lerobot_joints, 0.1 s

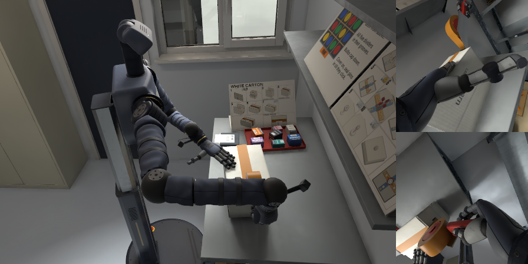R joints 123 95 -124 79 111 -92 73, 379 -535 329, 1 88 -48, 6 -48 -87, 15, tips 20 28 124, 23 59 125, 5 57 124, -12 51 118, -16 28 79. L joints 19 15 -72 116 1 -52 26, 330 -148 164, 20 -30 -93, -51 78 -36, 96, tips 122 -4 33, 27 -143 97, 5 -154 102, -14 -145 98, -39 -124 85. Torso joints 901. Base. Camera 86 -1143 1095, 14 81 -57, 97 -22 -8
{"right_j1.pos": 122.6, "right_j2.pos": 95.5, "right_j3.pos": -123.8, "right_j4.pos": 79.3, "right_j5.pos": 111.3, "right_j6.pos": -92.0, "right_j7.pos": 73.0, "right_grip.pos": 16, "right_thumb_x.pos": 20.2, "right_thumb_y.pos": 28.3, "right_thumb_z.pos": 124.1, "right_index_x.pos": 22.6, "right_index_y.pos": 59.4, "right_index_z.pos": 125.4, "right_middle_x.pos": 5.2, "right_middle_y.pos": 57.1, "right_middle_z.pos": 123.7, "right_ring_x.pos": -12.4, "right_ring_y.pos": 51.2, "right_ring_z.pos": 117.6, "right_little_x.pos": -16.4, "right_little_y.pos": 27.7, "right_little_z.pos": 79.0, "left_j1.pos": 18.9, "left_j2.pos": 15.3, "left_j3.pos": -71.6, "left_j4.pos": 116.2, "left_j5.pos": 1.1, "left_j6.pos": -52.5, "left_j7.pos": 26.1, "left_grip.pos": 100, "left_thumb_x.pos": 122.4, "left_thumb_y.pos": -3.6, "left_thumb_z.pos": 32.9, "left_index_x.pos": 26.9, "left_index_y.pos": -143.0, "left_index_z.pos": 97.3, "left_middle_x.pos": 4.6, "left_middle_y.pos": -153.9, "left_middle_z.pos": 101.6, "left_ring_x.pos": -14.5, "left_ring_y.pos": -144.7, "left_ring_z.pos": 97.7, "left_little_x.pos": -38.6, "left_little_y.pos": -123.8, "left_little_z.pos": 84.6, "t1.pos": 901.3, "forward.pos": 0.0, "left.pos": 0.0, "turn_left.pos": 0.0}

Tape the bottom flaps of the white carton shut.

{"right_j1.pos": 122.5, "right_j2.pos": 95.0, "right_j3.pos": -124.2, "right_j4.pos": 78.6, "right_j5.pos": 112.6, "right_j6.pos": -91.9, "right_j7.pos": 72.6, "right_grip.pos": 0, "right_thumb_x.pos": 21.2, "right_thumb_y.pos": 72.3, "right_thumb_z.pos": 101.4, "right_index_x.pos": 19.2, "right_index_y.pos": 34.1, "right_index_z.pos": 113.0, "right_middle_x.pos": 4.5, "right_middle_y.pos": 46.8, "right_middle_z.pos": 118.9, "right_ring_x.pos": -11.5, "right_ring_y.pos": 47.0, "right_ring_z.pos": 115.5, "right_little_x.pos": -15.1, "right_little_y.pos": 27.8, "right_little_z.pos": 78.1, "left_j1.pos": 20.4, "left_j2.pos": 14.5, "left_j3.pos": -72.1, "left_j4.pos": 114.2, "left_j5.pos": 4.1, "left_j6.pos": -56.1, "left_j7.pos": 25.4, "left_grip.pos": 100, "left_thumb_x.pos": 122.5, "left_thumb_y.pos": -3.2, "left_thumb_z.pos": 33.7, "left_index_x.pos": 13.9, "left_index_y.pos": -136.0, "left_index_z.pos": 103.3, "left_middle_x.pos": -9.4, "left_middle_y.pos": -142.9, "left_middle_z.pos": 110.6, "left_ring_x.pos": -28.5, "left_ring_y.pos": -140.7, "left_ring_z.pos": 100.7, "left_little_x.pos": -39.3, "left_little_y.pos": -124.8, "left_little_z.pos": 82.6, "t1.pos": 900.7, "forward.pos": 0.0, "left.pos": 0.0, "turn_left.pos": 0.0}
